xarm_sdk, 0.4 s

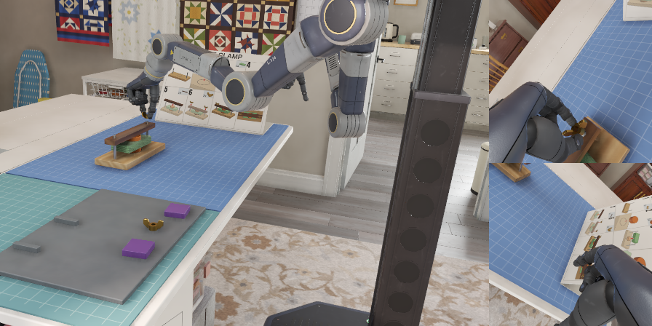R 291 -366 164, 0 0 -100, 100 0 0, 72, tips 15 -12 123, 15 105 124, 6 43 75, -9 40 66, -21 39 60. L 662 -81 115, 0 0 -100, -90 44 0, 5, tips 15 -33 124, 16 -61 125, 7 -44 65, -10 -43 57, -22 -41 52. Base. Camera 31 1125 435, 24 -91 -32, -96 -28 6
right.set_servo_cartesian([291.5, -366.1, 163.6, -179.8, -0.1, 90.0])
right.set_gripper_position(635)
right.move_thumb(15.1, -12.3, 123.0)
right.move_index(15.0, 105.4, 123.7)
right.move_middle(6.1, 43.4, 74.5)
right.move_ring(-9.5, 40.5, 66.3)
right.move_little(-21.2, 38.9, 60.0)
left.set_servo_cartesian([661.7, -80.6, 115.0, -179.9, -0.2, -116.2])
left.set_gripper_position(40)
left.move_thumb(15.3, -32.9, 124.1)
left.move_index(16.0, -60.7, 125.4)
left.move_middle(6.6, -44.2, 64.5)
left.move_ring(-9.9, -42.6, 57.0)
left.move_little(-21.6, -41.2, 51.7)
base.move(0.0, 0.0, 0.0)

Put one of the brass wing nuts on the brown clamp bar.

right.set_servo_cartesian([291.5, -366.0, 163.7, -179.9, 0.0, 90.0])
right.set_gripper_position(636)
right.move_thumb(14.9, -11.9, 123.1)
right.move_index(15.4, 105.6, 124.2)
right.move_middle(6.3, 44.0, 75.0)
right.move_ring(-9.5, 40.6, 66.2)
right.move_little(-21.0, 39.2, 60.3)
left.set_servo_cartesian([662.9, -77.7, 108.3, -179.9, -0.2, -116.2])
left.set_gripper_position(0)
left.move_thumb(15.5, -38.9, 122.1)
left.move_index(16.7, -55.1, 123.9)
left.move_middle(6.6, -44.2, 64.9)
left.move_ring(-10.0, -41.9, 57.2)
left.move_little(-21.3, -41.2, 51.7)
base.move(-0.1, 0.1, 0.0)
